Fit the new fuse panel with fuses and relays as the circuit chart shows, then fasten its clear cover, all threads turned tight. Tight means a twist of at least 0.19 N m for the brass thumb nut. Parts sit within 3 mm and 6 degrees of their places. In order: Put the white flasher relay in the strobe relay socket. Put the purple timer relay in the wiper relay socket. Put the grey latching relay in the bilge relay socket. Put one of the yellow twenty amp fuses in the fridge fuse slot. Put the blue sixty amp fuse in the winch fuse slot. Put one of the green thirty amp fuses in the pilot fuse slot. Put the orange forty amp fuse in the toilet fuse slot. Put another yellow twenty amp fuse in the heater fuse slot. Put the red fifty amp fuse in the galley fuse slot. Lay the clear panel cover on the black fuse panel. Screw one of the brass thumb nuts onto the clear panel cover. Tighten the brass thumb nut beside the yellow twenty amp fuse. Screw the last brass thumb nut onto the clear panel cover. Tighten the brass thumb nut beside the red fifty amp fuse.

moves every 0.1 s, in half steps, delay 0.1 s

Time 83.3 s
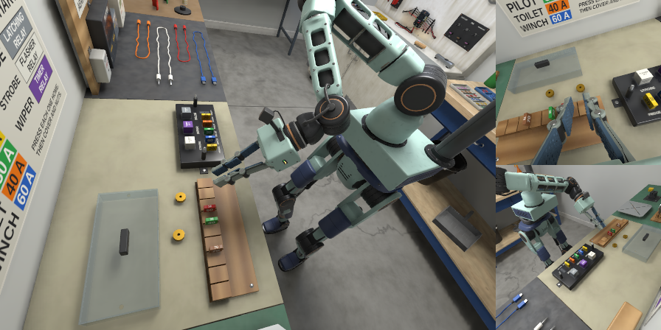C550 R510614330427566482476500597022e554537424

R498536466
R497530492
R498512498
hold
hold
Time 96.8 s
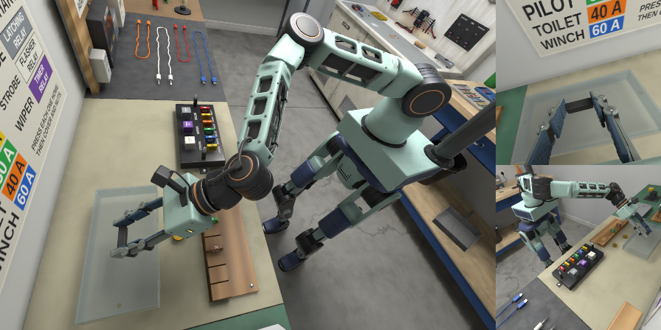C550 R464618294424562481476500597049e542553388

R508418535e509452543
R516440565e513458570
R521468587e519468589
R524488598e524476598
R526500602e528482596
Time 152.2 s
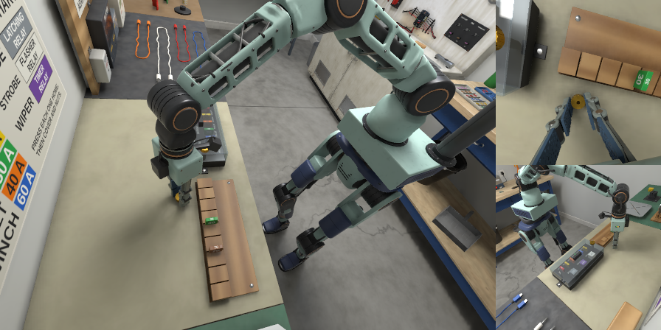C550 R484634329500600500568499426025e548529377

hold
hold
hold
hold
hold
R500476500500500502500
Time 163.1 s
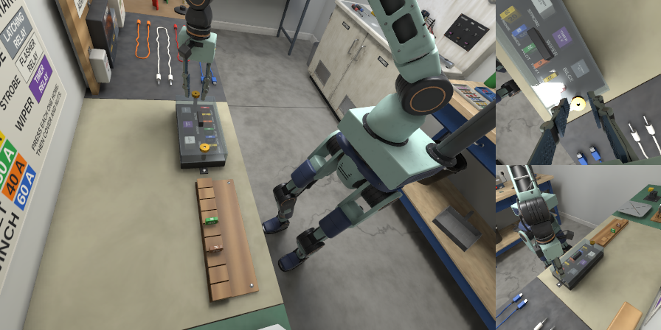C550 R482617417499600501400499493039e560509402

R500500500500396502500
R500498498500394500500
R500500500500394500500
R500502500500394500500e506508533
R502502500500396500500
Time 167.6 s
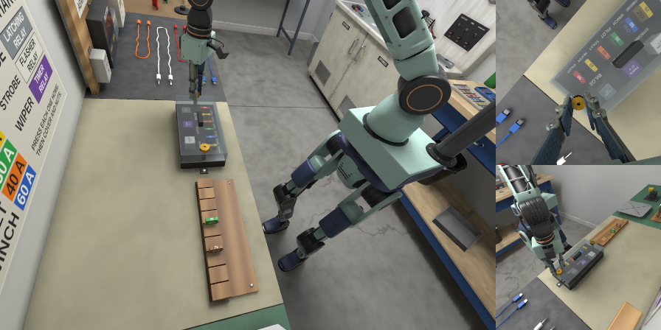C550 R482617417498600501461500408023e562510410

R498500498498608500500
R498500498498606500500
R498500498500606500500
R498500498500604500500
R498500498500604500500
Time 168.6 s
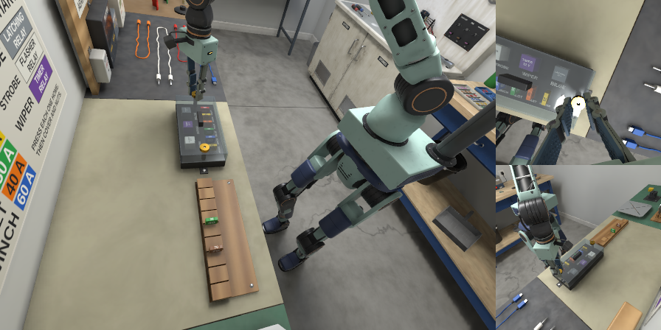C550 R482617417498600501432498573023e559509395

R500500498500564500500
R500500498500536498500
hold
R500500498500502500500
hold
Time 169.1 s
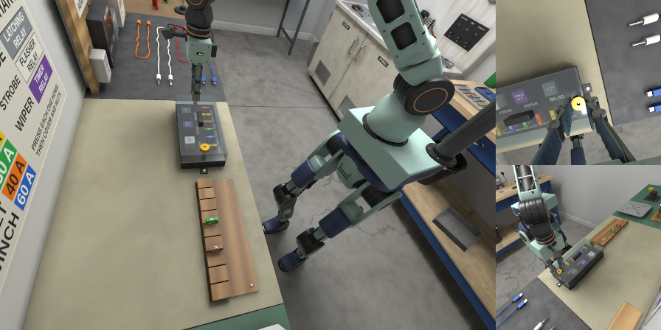C550 R482617418499600501477499597023e558510391

hold
R500500498498498500515
hold
hold
hold
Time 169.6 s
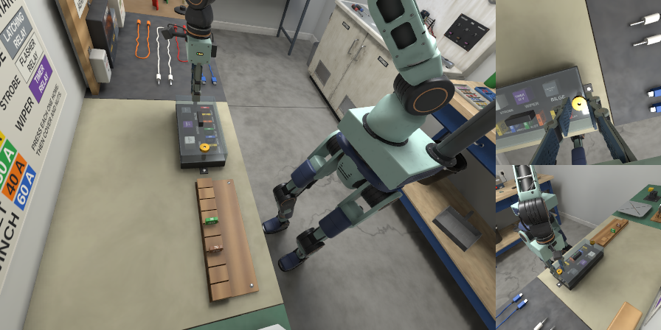C550 R482617417498600500477500597035e558510392

hold
R500500502500488500500
R500500500500470500500
R500500500502442500500
R500500500502414500500
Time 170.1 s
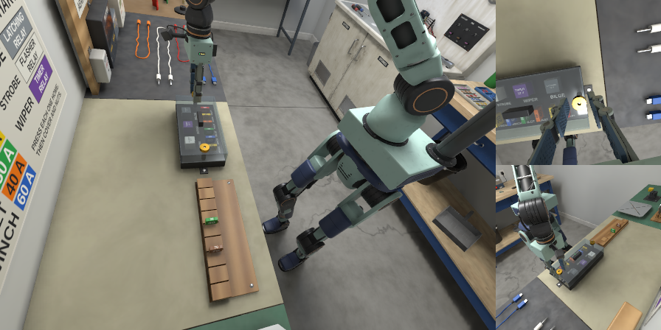C550 R482617417499600500462499592039e558510393

R500500502500398500500
R500500502500394500500
R500500500500396502500
R500498500500392502500e508498535
R502498500500394500500
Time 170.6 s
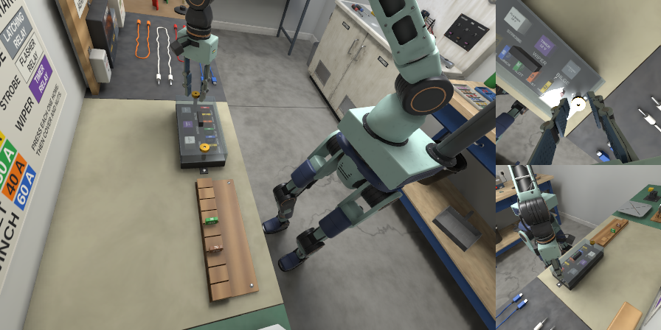C550 R482617417498600501402498522039e560509398

R502500500500396500500
R500502500500394500500
R500500500500396500500
R500500500500394500500
R500500500500394500500e504508535
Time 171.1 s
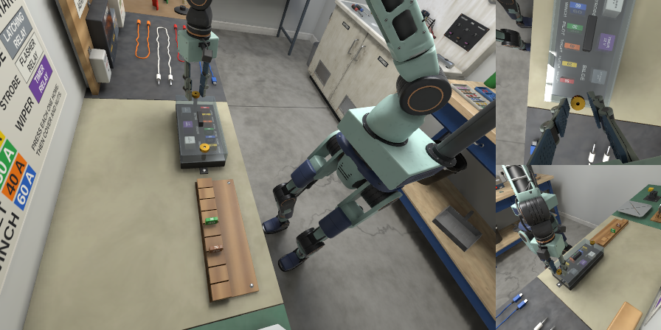C550 R482617417498600501428499431039e561509406

R500500500500394500500
R500500502500394500500
R500500500500396500500
R500500500500394500500
R500500500500396500500
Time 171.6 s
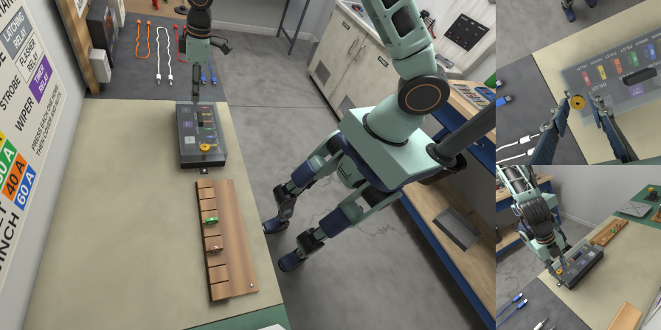C550 R482617417499600501519501402039e563511414

R500500500500394500500
R500500500500396500500e506514531
R500500502500396502500
R500500502500396500500
R500500500500394500500
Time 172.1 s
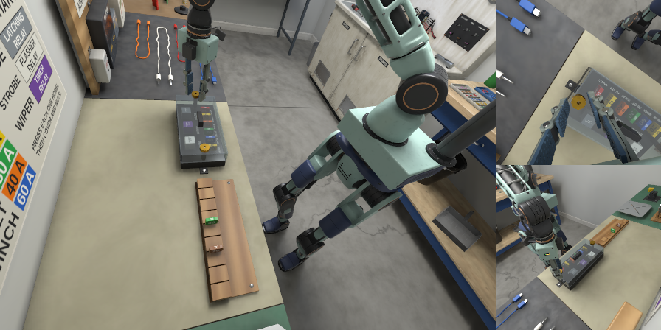C550 R482617417498600501592502462039e564514421

R500500498500394500500
R502500500500396500500
R500500500500412500500
R500500502500436502500
R500502500500462500500e502510514
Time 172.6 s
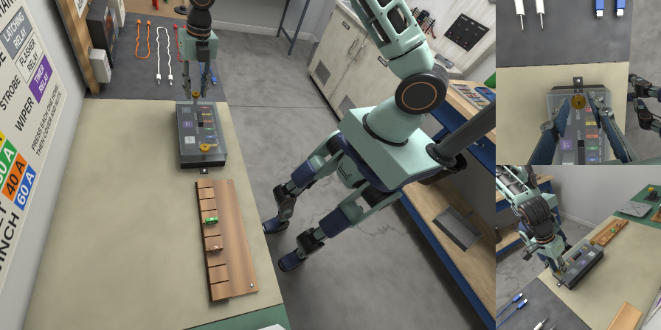C550 R482617417499600501587501549039e565518427

hold
hold
R500500500500502500461
hold
hold
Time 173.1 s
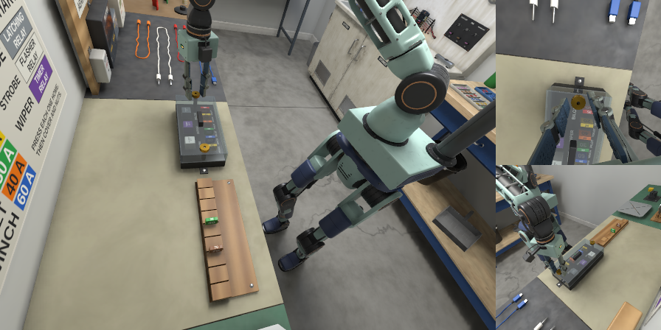C550 R482617417499600501581501558035e565519429

hold
hold
hold
R500498500500502500500
R500498500500528500500
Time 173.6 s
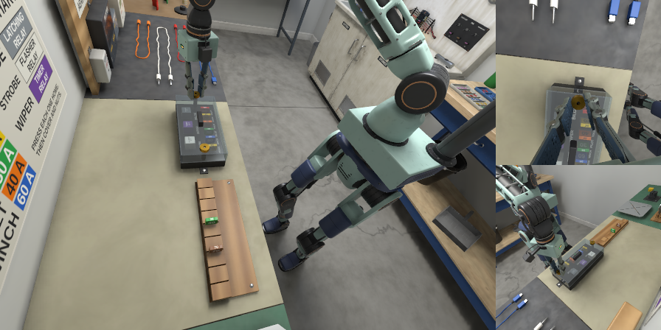C550 R482617417499600501582501558024e565519429

R500500500500562500500
R500500500500588500500
R500500500500604500500
R500500498500610500500
R500500498500612500500e497488477
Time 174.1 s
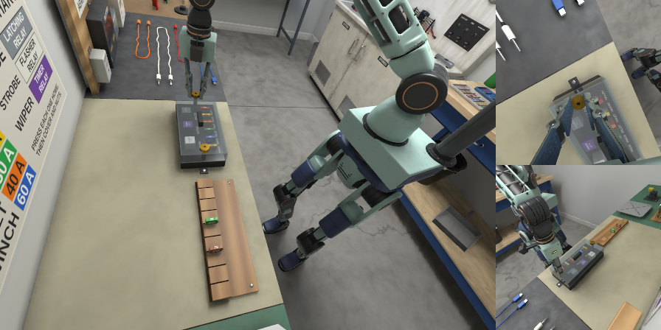C550 R482617417498600500600502491023e564516424

R500500498500612500500
R500500498500610500500
R500500498498610498500
R500500498498612498500
R500500498500610500500
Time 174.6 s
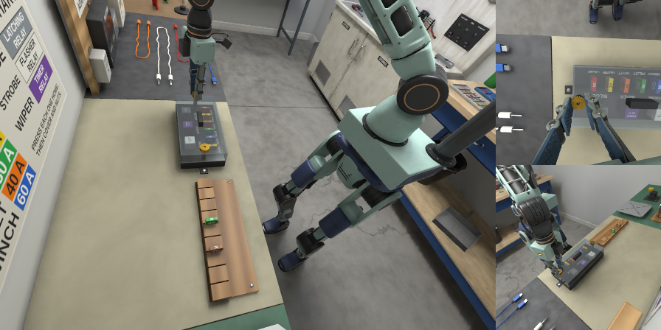C550 R482617417498600500541501409023e563512417

R500500498500610500500
R500500498500612498500e495494477
R500500498500610498500
R500500498498610500500
R500500498500612500500
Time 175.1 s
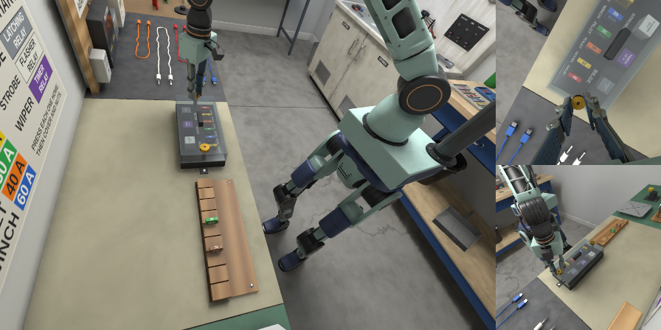C550 R482617417498600501443500418023e562510410

R500500498500612498500
R498500498500610500500
R498500498500610500500
R498500498500610500500e495500475
R498500498500610500500
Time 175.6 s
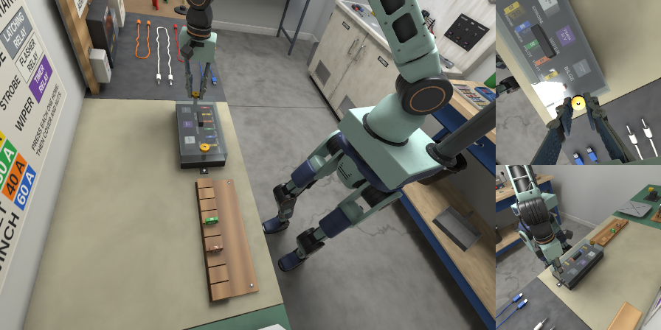C550 R482617418498600501400498508023e560509401

R498500498500612500500
R498500498500610500500
R498500498500608500500
R498498498500592500500
R498498498498568500500
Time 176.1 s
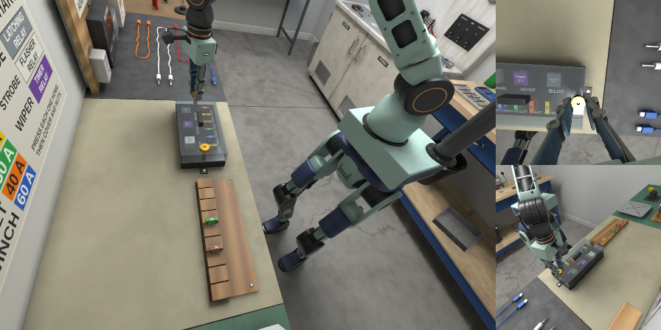C550 R482617418498600501455498589023e559509394

R498498498498540500500
R498498498500514500500
hold
hold
R500500500500500500500
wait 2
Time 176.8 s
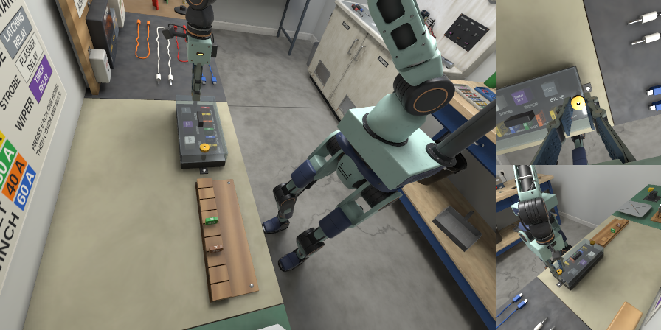C550 R482617418498600501479499598023e558510391

hold
R500500500500498500515
hold
hold
hold
R500500500500496500500
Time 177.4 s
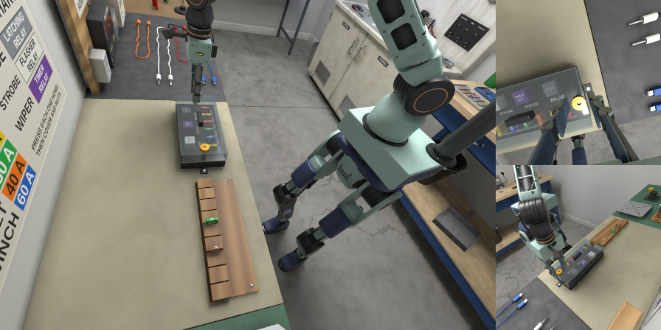C550 R482617417498600501478499598039e558510391

R500500500500482500500
R500500498500464500500
R500498498500432500500
R498498500500406500500
R498500500500398500500
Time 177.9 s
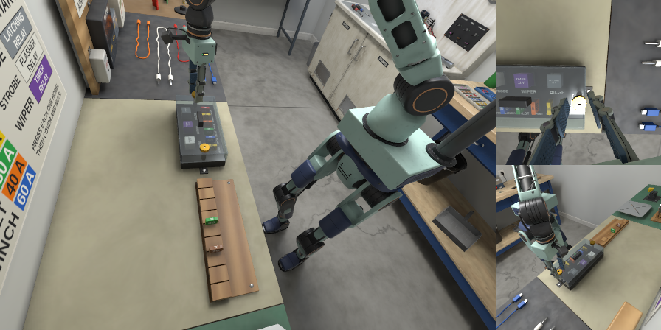C550 R482617417498600500443499582039e558509393

R500502500500396500500
R500500500500394502500
R500498500500394502500
R500498500500394500500e506500535
R502500500500394500500
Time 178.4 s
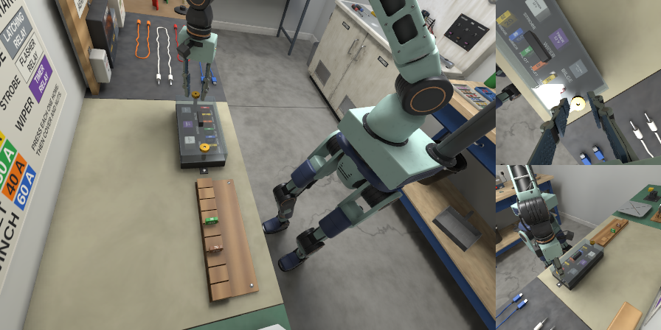C550 R482617417498600501400498497039e560509400

R500500502500396500500
R500500500500394500500
R500500498500394500500
R500500500500396500500
R500500500500394500500
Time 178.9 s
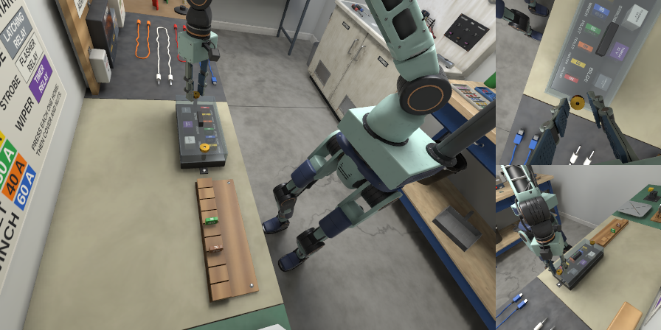C550 R482617417498600501448500415039e561509407

R500502500500396500500
R502500500500396500500e506510533
R502500502500396500500
R500500502500396502500
R498500500500394502500
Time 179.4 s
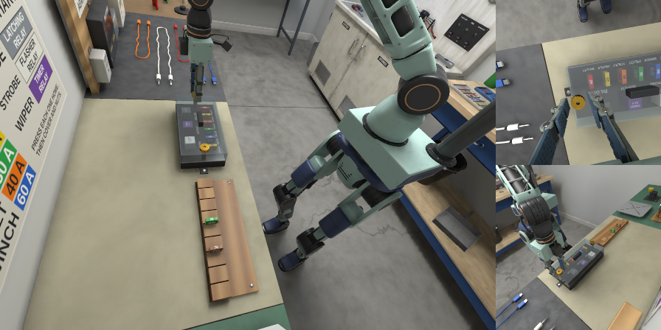C550 R482617417498600501542501409039e563512415

R500500498500394500500
R500500500500394500500
R500500502500394500500
R500500500500394500500e504518531
R500500500500394500500
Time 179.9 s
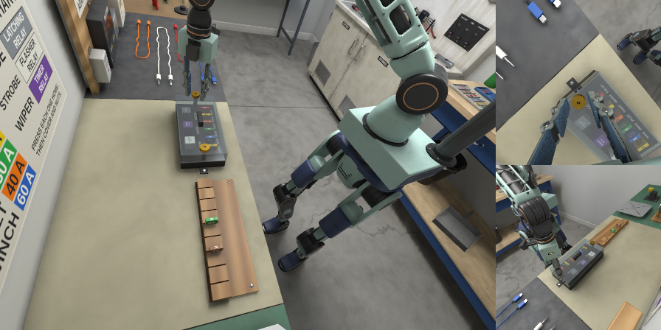C550 R482617417499600501599501486039e564515422

R500500500500400500500
R500500500500420500500
R500500500500444502500
R500500500500470502500
R500500500500490500500
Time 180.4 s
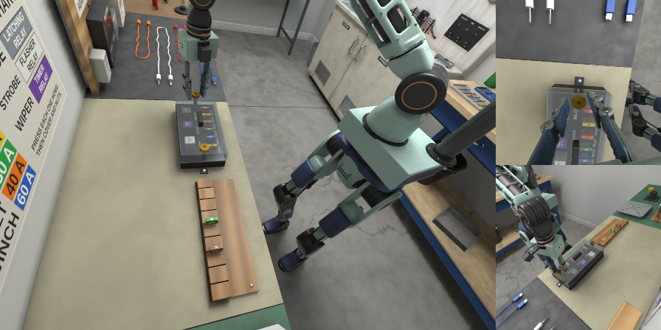C550 R482617417498600500583501556039e565518427

hold
R500500500500500500461
hold
hold
hold
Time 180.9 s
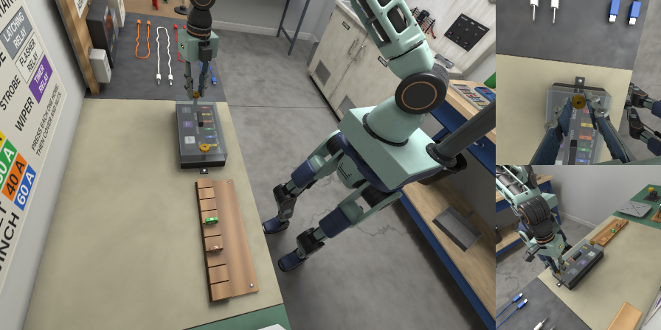C550 R482617417498600501581501558025e565518428

hold
hold
R500500500500508500500
R500502500500538500500
R500502500500568500500
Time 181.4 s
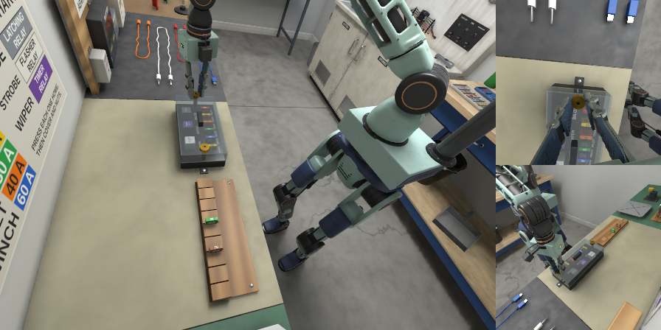C550 R482617417498600501585501553024e565518427

R500502498500586500500
R500502498500596500500e496490483
R500502498498602500500
R500502498498604500500
R500502498500602498500
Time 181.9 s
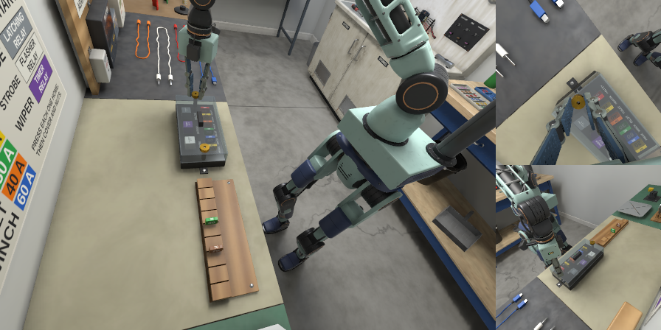C550 R482617417498600500595502470024e564515423

R500502498500602498500
R500502498500602498500
R500502498498602498500
R500502498498602498500
R500502498498602498500e495496479
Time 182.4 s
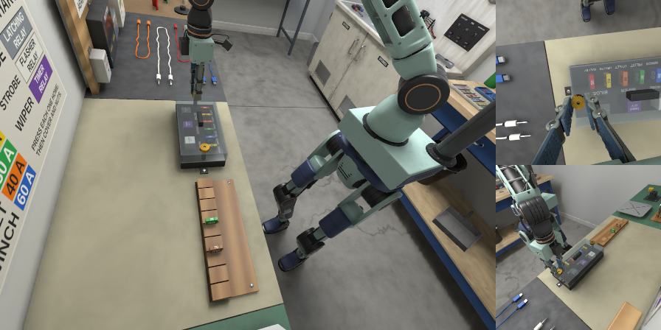C550 R482617417498600501529501404024e563511415

R500502498500602498500
R500502498500602500500
R500502498498602500500
R498502498498602500500
R498502498498604498500e495500477
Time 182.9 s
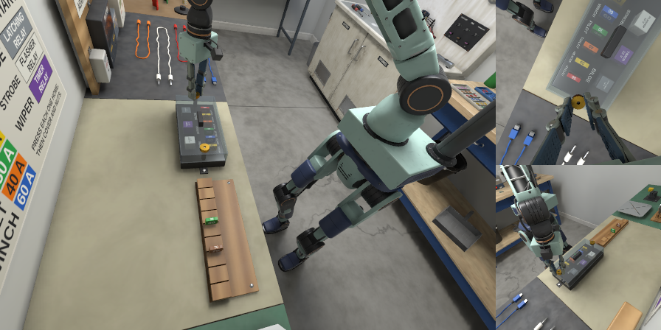C550 R482617418498600500438499421024e562509408

R498502498500602498500
R498502498500602500500
R498502498500602500500
R498502498500600500500
R498502498500602500500e497500477
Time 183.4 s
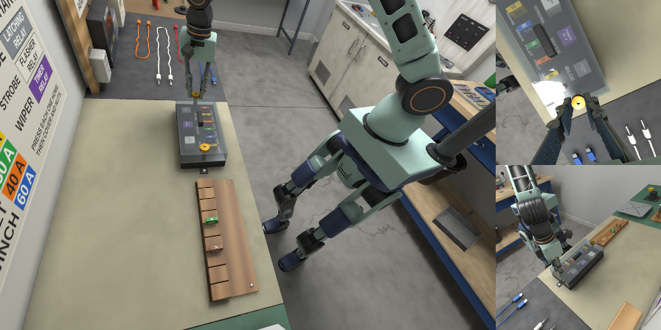C550 R482617418498600500400498506024e560509401

R499502496500602498500
R499502496500602498500
R499502496500602500500
R498502498500596500500
R498502498498580500500
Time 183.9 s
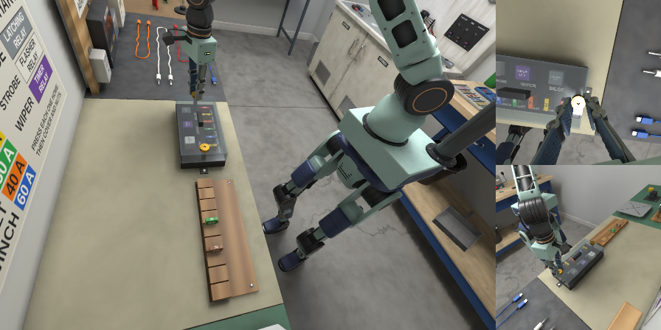C550 R482617418498600501448498585024e559509394

R498502498498556500500
R499502496500528500500
hold
hold
R500500500500500500500
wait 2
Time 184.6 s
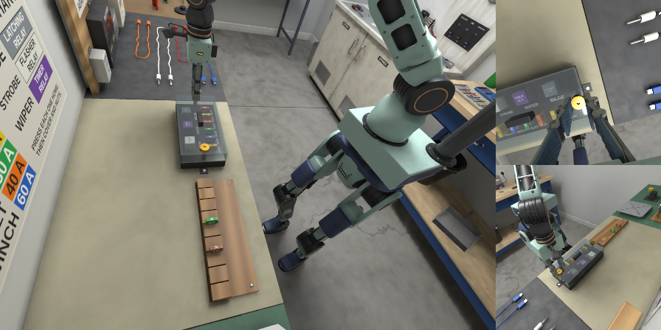C550 R482617418498600501480499598024e558510390

hold
R500500500500498500515
hold
R500500500
hold
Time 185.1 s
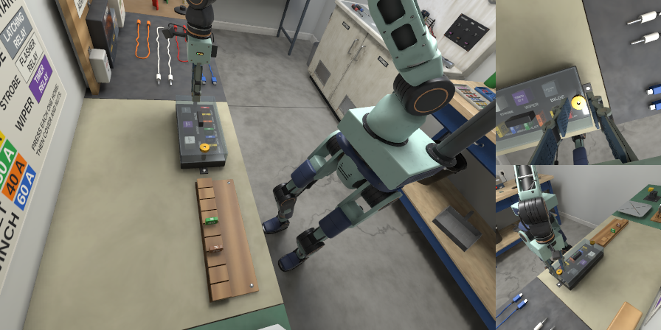C550 R482617417498600501480499598039e558510390

hold
R500502498500486500500
R498504498500468500500
R498504500500438500500
R500502502500410500500
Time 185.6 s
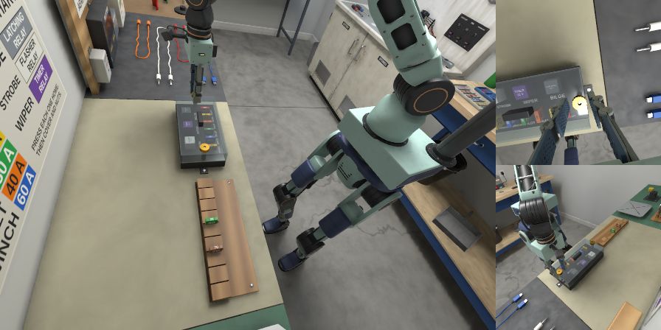C550 R482617417498600501463499593039e558510391

R500500500500396500500
R500500500500396500500
R500500500500394500500
R500500502500394500500
R500500500500394502500e508498535
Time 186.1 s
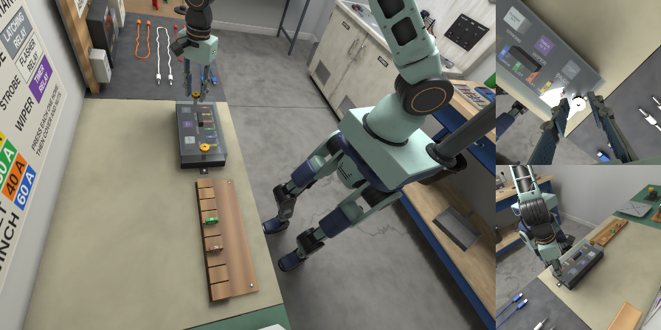C550 R482618417499600501403499523039e559509397

R500500500500394502500
R502500502500394500500
R500500500500396500500
R500500500500394500500
R500500500500396500500
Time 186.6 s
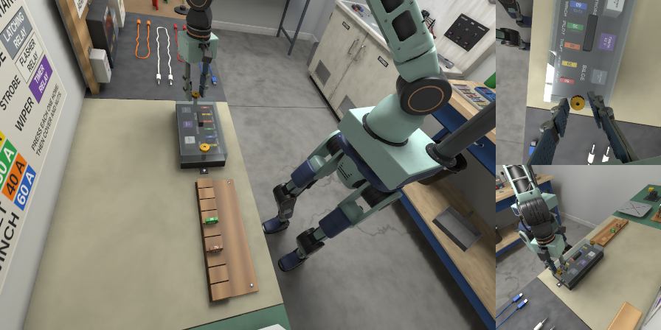C550 R482617417498600501428499431039e561509405

R500500500500394500500
R500500500500396500500
R500500500500396500500e506510533
R500500500500396500500
R500500502500396500500
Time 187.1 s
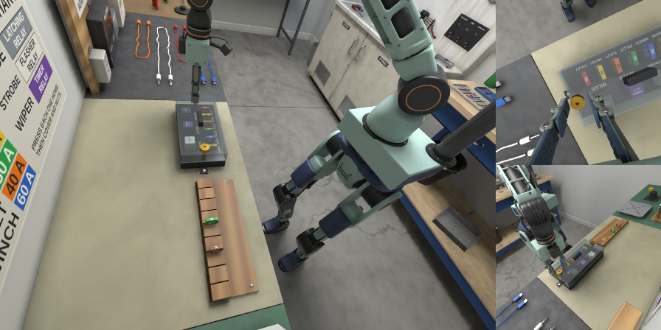C550 R482617417499600501519501402039e562511413

R500500500500396500500
R500500500500394500500
R500500500500394502500
R500500500500396502500
R502500500500394500500e504516531
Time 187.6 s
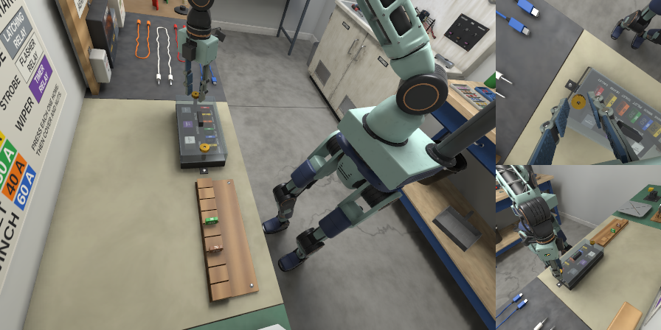C550 R482617417498600501592502462039e564514419

R500500500500394500500
R500500500500396500500
R500500500500414500500
R500500500500438500500
R500500500500466500500
